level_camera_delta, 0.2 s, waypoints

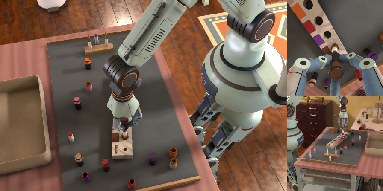R -47 947 615, 0 100 0, 52 0 -85, 16, tips 0 -16 146, 15 9 146, -13 8 146. Base. Camera 1073, 1 79 61, 100 -2 0

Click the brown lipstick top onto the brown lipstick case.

R498509500500500500502t500527484i469480475m532482474
